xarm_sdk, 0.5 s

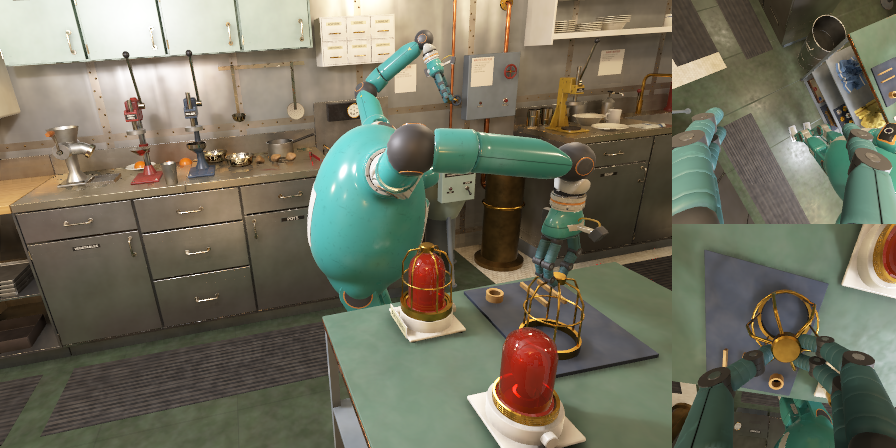R 316 -531 172, 0 0 -100, -89 -46 0, 21, tips 0 -19 145, 12 23 146, -12 16 146. L 310 423 438, 34 -28 -90, -29 -94 18, 126, tips 0 75 145, 12 -74 147, -12 -74 147. Base. Camera -108 -1308 617, -2 93 -37, 100 0 -6
right.set_servo_cartesian([315.7, -531.0, 171.9, -179.9, 0.2, -62.4])
right.set_gripper_position(144)
right.move_thumb(0.0, -18.6, 145.2)
right.move_index(11.5, 23.1, 146.3)
right.move_middle(-11.5, 16.4, 146.2)
left.set_servo_cartesian([309.9, 423.4, 437.7, 168.6, -23.5, -12.4])
left.set_gripper_position(850)
left.move_thumb(0.0, 75.1, 145.4)
left.move_index(11.5, -74.1, 146.5)
left.move_middle(-11.5, -74.1, 146.5)
base.move(0.0, 0.0, 0.0)

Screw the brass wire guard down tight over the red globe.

right.set_servo_cartesian([309.3, -538.2, 203.8, -180.6, -0.6, -56.6])
right.set_gripper_position(42)
right.move_thumb(0.0, 2.6, 136.1)
right.move_index(11.5, 5.2, 140.4)
right.move_middle(-11.5, 0.2, 140.2)
left.set_servo_cartesian([309.7, 423.4, 437.8, 168.6, -23.5, -12.4])
base.move(-0.1, 0.0, 0.0)
